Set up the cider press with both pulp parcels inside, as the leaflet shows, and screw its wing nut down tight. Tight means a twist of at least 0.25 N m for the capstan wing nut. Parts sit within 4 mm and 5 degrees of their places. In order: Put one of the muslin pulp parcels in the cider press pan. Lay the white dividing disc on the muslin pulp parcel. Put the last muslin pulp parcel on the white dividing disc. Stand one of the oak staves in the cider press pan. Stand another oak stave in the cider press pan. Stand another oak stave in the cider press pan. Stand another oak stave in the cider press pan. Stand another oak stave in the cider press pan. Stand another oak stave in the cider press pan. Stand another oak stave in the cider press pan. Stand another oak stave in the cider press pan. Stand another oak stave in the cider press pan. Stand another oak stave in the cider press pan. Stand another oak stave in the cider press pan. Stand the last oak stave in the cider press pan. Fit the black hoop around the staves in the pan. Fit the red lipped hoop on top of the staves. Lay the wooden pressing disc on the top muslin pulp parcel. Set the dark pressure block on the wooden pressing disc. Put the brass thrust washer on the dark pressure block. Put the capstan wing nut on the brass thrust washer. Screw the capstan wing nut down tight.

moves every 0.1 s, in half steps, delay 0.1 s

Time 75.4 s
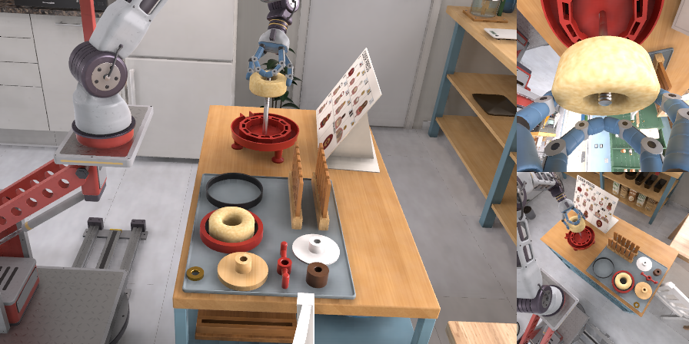C533 R518662625482574436596501474108t519441645i518565645m482506639r482495638e462564622

R500584500500500500500
R500584500
R500582500
R500578502
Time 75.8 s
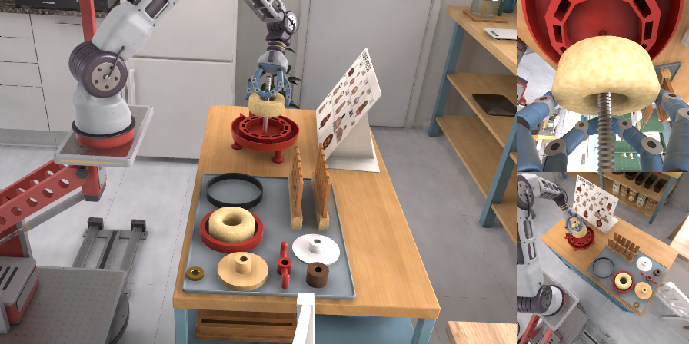C533 R518680625482574435596501473108t519441645i518565645m482506639r482495638e468571626

R500572502
R500564500
R500554500
R500540500
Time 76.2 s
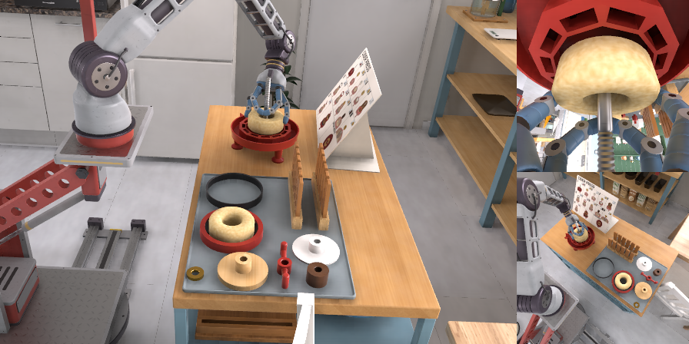C533 R518694625482574435596501473108t519441645i518565645m482506639r482495638e473579629

R500524502
R500510500
hold
hold
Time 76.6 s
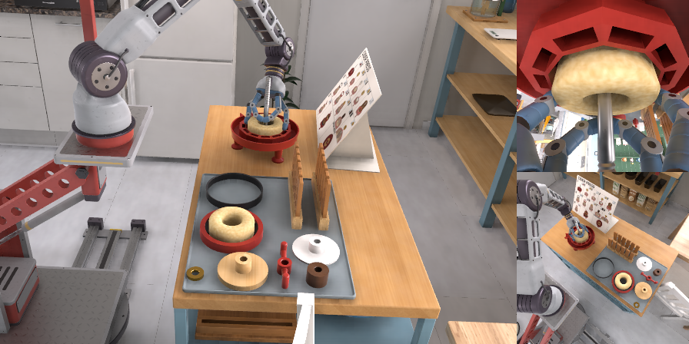C533 R518699625482574436596501474108t519441645i518565645m482506639r482495638e476583631

Rt500536498i500447496m500487493r500512494
Rt500512501i500481503m500495498r500504498
Rt500499500i500500501m500500501r500500501
Rm500501500r500499500
Ri500500501
Rt500499500m500500499r500500499
Rt500498500i500501500m500502500r500498500
Rt500497500i500504500m500511503r500488503
Rt500497501i500508501m500522506r500477506
Rt500497501i500509499m500530506r500470506
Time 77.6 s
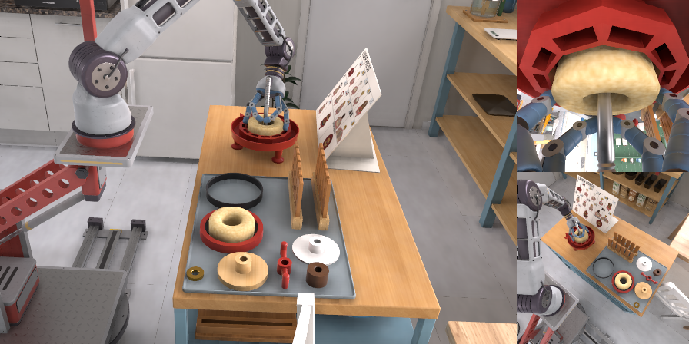C533 R518699625482574436596500474119t519436645i518571645m482513641r482487641e475582631

Rt500495501i500508497m500531504r500469505
Rt500493501i500508495m500529501r500471502
Rt500491500i500510493m500527500r500473501
Rt500494499i500511492m500525500r500475500
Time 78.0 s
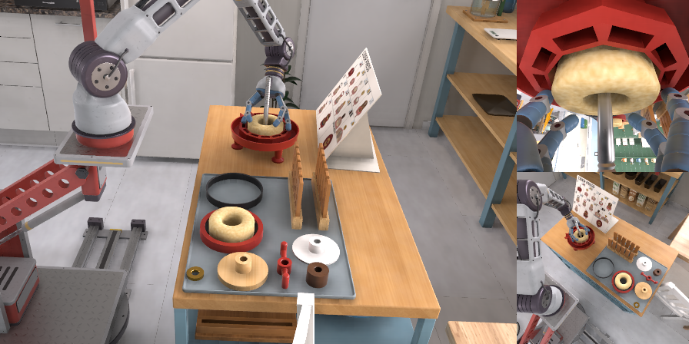C533 R518699625482574436596501474126t519430646i518580643m482545647r482455647e475582631

Rt500489495i500512491m500520499r500479499
R500498500t500492496i500509494m500513499
R500478500t500495497i500504497r500494499
R500452498t500501500i500500499
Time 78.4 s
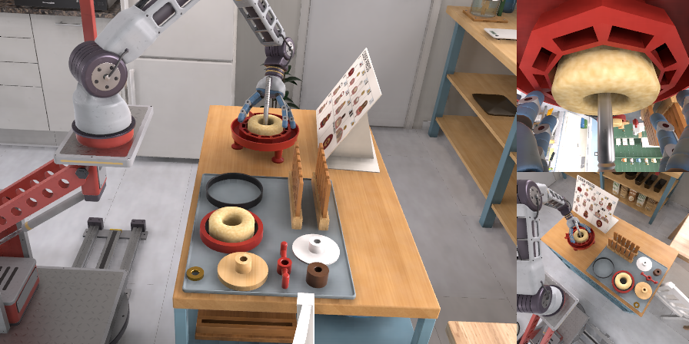C533 R518698625482574436596501474126t519419643i518593634m482573646r482427647e475582631

R502414492i500498501
R504384482500502500500t500503502i500497502
R508368463500506500500t500503502
R515370444502508500500t500501501i500499501m500498501r500501501
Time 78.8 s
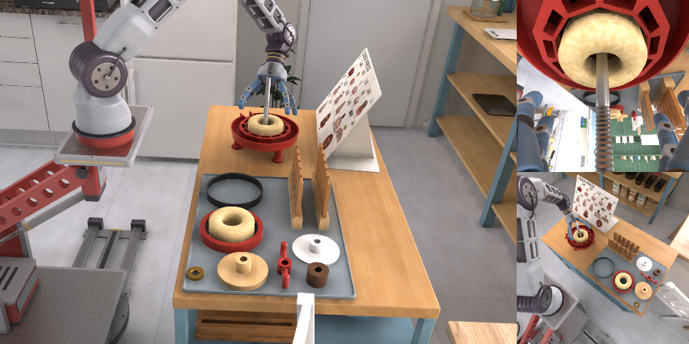C533 R518680623482575436596500473126t519420644i518592635m482575646r482425646e468570623

R521388417502512498500t500503502i500496503m500494501r500505501
R523408397502516498500t500506502i500493505m500491500r500508500
R528440377500518500500t500510502i500490507m500490500r500511500
R532466366502518498500t500510501i500489507m500490499r500510499
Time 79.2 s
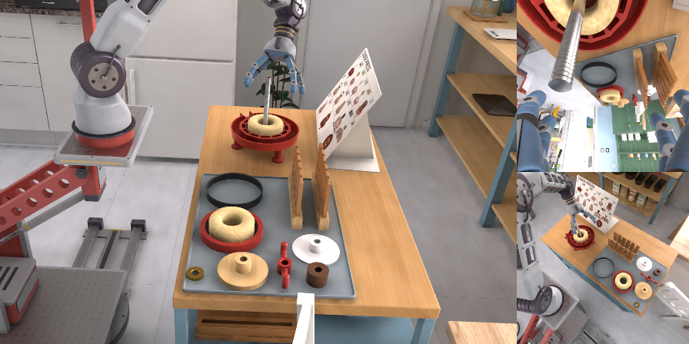C533 R522660608478576439594500466126t519424646i518589637m482569647r482430647e464562612

R533492360502518498500t500506500i500488507m500490499r500510499
R532508358500520498500i500488505m500489500r500510500
R533522360500520500500t500503500i500489503m500489500r500511500
R533530362500520500500t500506500i500490501m500489500r500511500
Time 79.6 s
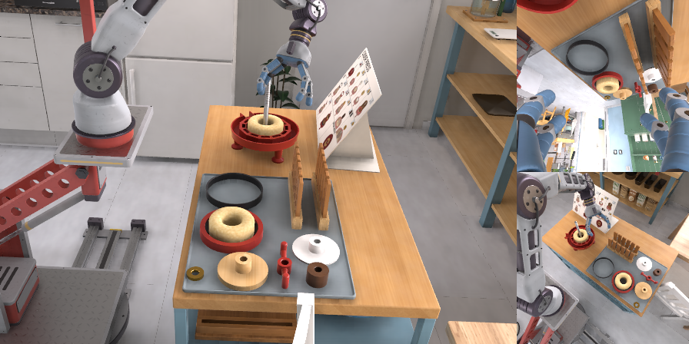C533 R528657581470577444589500453126t519433646i518575645m482556646r482443646e467560598

R533532362500518500500t500509500i500490500m500489500r500512500
R533532362500518500500t500510500i500490500m500489500r500511500
R533532362500518500500t500509500i500490500m500490500r500511500
R533532362500518500500t500509500i500490500m500495500r500505500
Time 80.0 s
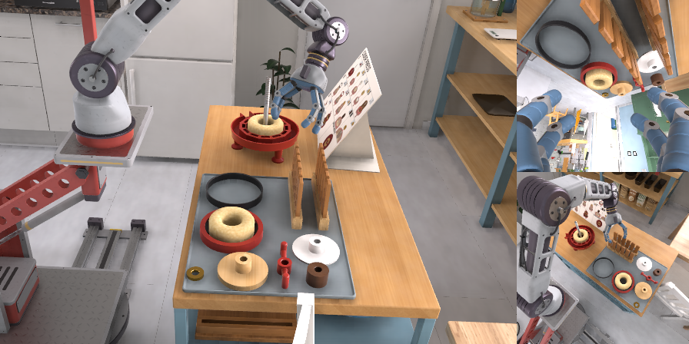C533 R534663553462578450581501442103t519443647i518562647m482543647r482457646e476567584

R533532362498518500500t500509500i500489500m500496500r500504500
R533534364498520500500t500509500i500488500
R532546368498520502500t500509500i500488500
R528560373498522502500t500509500i500488500
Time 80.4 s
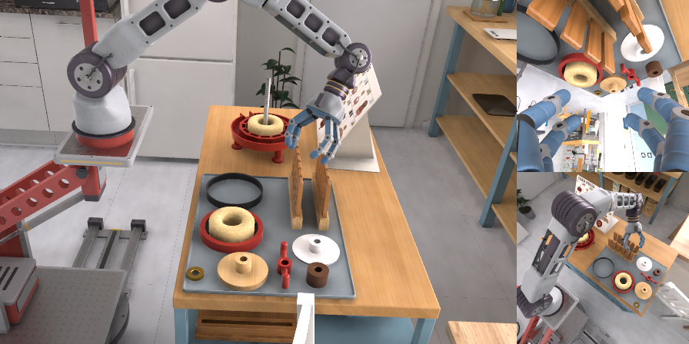C533 R541669526455578455572502431079t519454647i518549647m482537647r482463647e486579569

R527584389496522501500t500501500i500496500m500496500r500505500
R523602407495522503500t500511498i500482497m500481496r500520496
R517620432495522503500t500502500i500498500m500501500r500499500
R510626453495520503500t500502500i500499500m500505500r500495500
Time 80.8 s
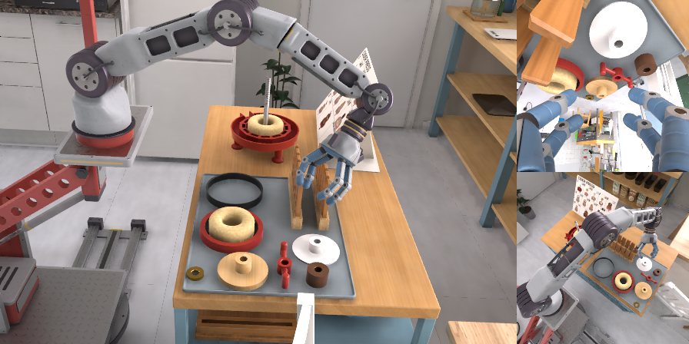C533 R546685503447576462560502420060t519462646i518537646m482531646r482469646e496601554

R505606477496516501500
R504580491498510502500
R502542498
hold
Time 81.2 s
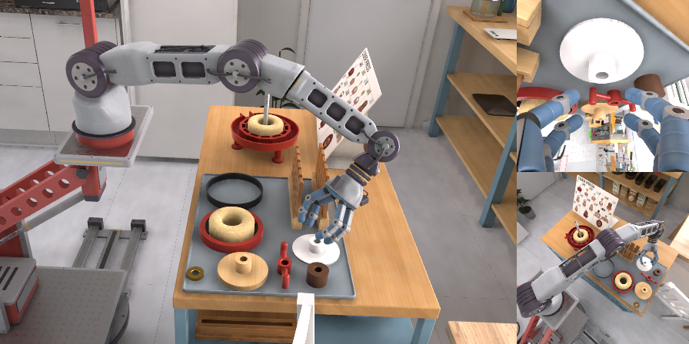C533 R547706496442574467550501413056t519464646i518536646m482535646r482465646e502625548

hold
R500500500500500500500
hold
hold
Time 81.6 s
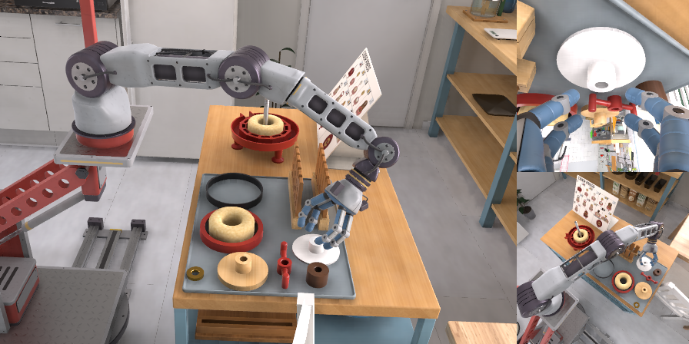C533 R548708496441574467550501413056t519464646i518536646m482536646r482465646e502627547

R498512502
R497524503t500501500i500498500m500499500r500501500
R497532503t500505500i500495500m500495500r500505500
R498528502t500508500i500492500m500492500r500508500
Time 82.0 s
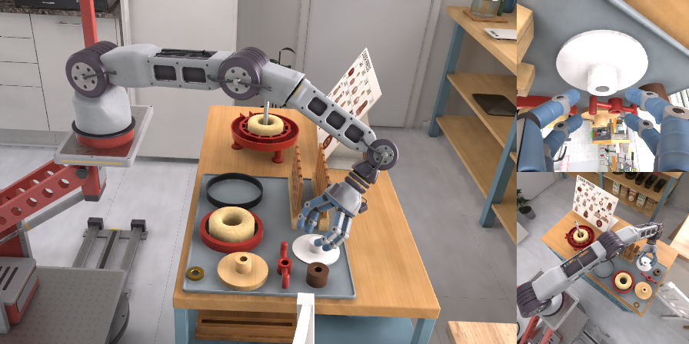C533 R547711497441574467550501413056t519464646i518536646m482536646r482465646e502628547

R500518500t500511500i500489500m500489500r500511500
Rt500511500i500488500m500489500r500511500
R500500500t500511500i500489500m500489500r500511500
Rt500499500i500499500m500489500r500511500
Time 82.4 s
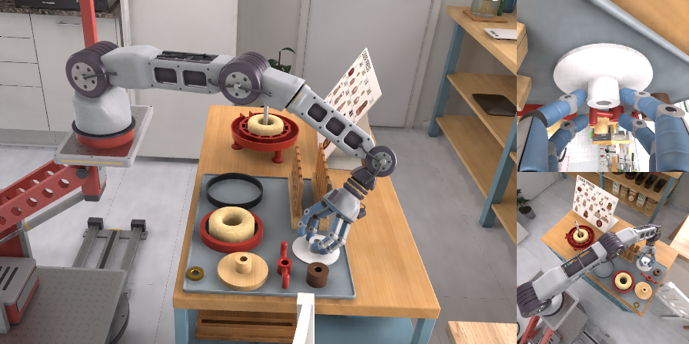C533 R547714497441574467550501413035t519475647i518526647m482525646r482475646e502631547

Rt500507498i500489497m500493498r500507498
Rt500520491i500470487m500478489r500522489
Rt500532484i500456476m500465478r500534478
Rt500534482i500454472m500467478r500532478
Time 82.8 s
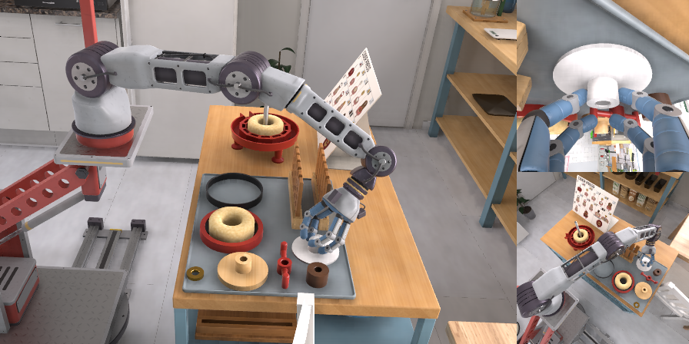C533 R547714497441574467550501413032t519476647i518524646m482512643r482488643e502631547

Rt500536482i500452471m500473483r500526483
R500490500r500526484
R500472500t500534483m500474484
R502440500500498500500m500474483
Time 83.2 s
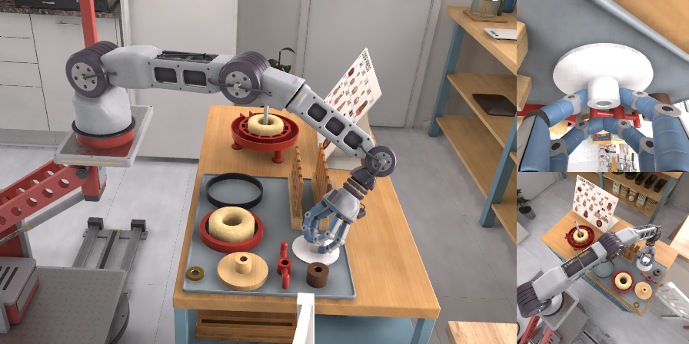C533 R547714497441574467550501413030t519478646i518524646m482505640r482495640e502630547

R501406504500492500500
R497376514500486500500
R494362525500482500500
R491360541500482500500
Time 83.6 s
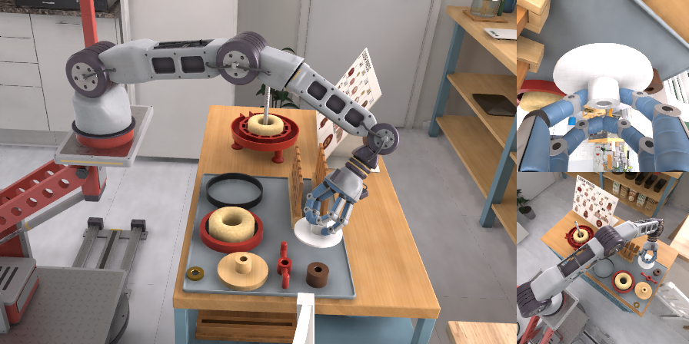C533 R547697498443574464554501416030t519478646i518524646m482505640r482495640e500615550

R487366557500480500500
R483376574500480500500
R479388592500478502500
R476404607500480502500
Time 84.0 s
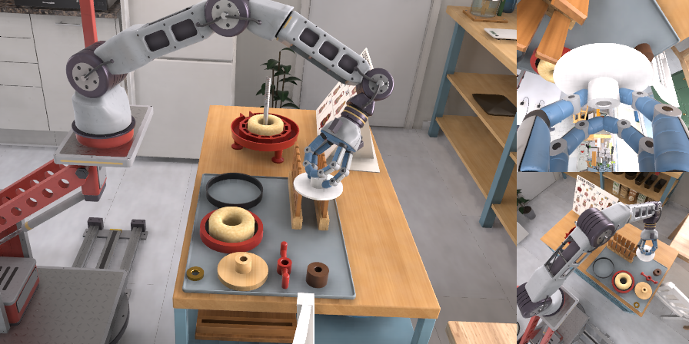C533 R545670508449574456565500424030t519478646i518524646m482505640r482495640e491590559

R471420619500480500500
R471438629500482500500
R470450635500482500500
R469464639502484502500
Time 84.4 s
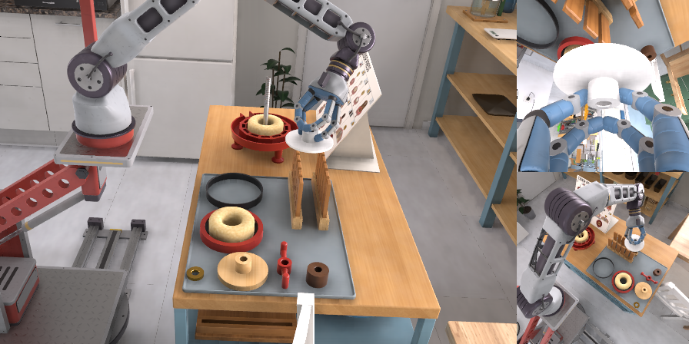C533 R539653531456574449576500435030t519478646i518524646m482505640r482495640e480571574

R467472640502484502500
R469476641502486500500
R468476642500486500500
R466476642500484500500
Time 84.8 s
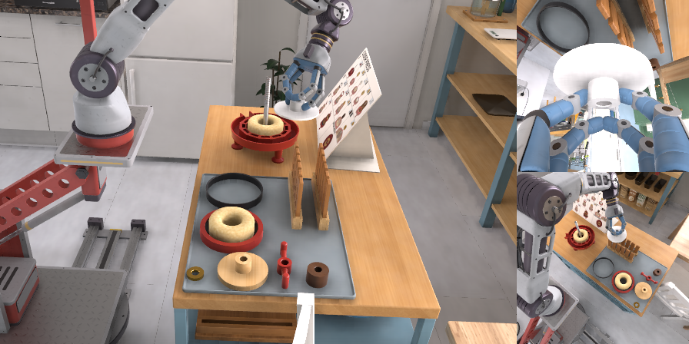C533 R533647559462574444583500444030t519478646i518524646m482505640r482495640e471562588

R466478642502484500500
R469476641502484500500
R469478641502486502500
R468478642500486500500
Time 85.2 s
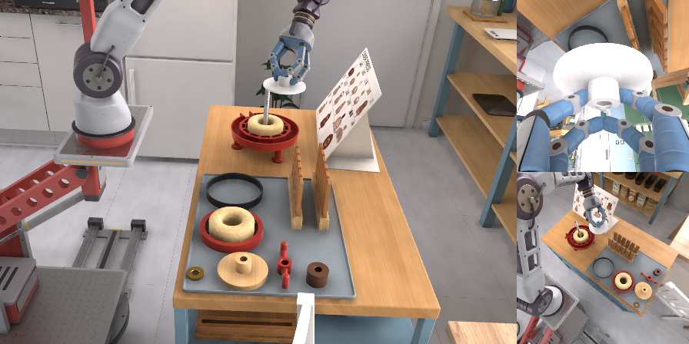C533 R527642587469574440589500454030t519478646i518524646m482505640r482495640e463558601

R466480642500484500500
R471500631502482500500
R476534609502482502500
R483560574500486500500
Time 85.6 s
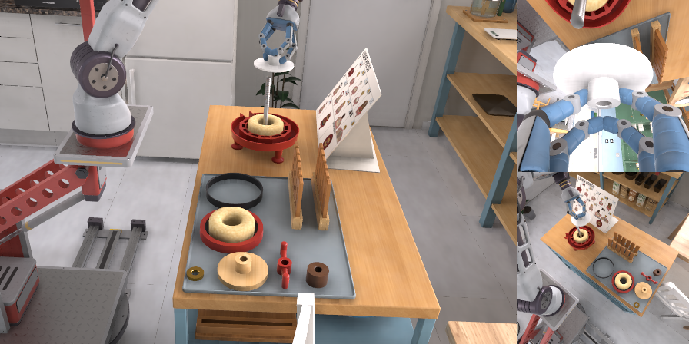C533 R520639616476574437594500465030t519478646i518524646m482505640r482495640e458558613

R491564539500490500500
R497546512502494500500
R500524502502496500500
hold
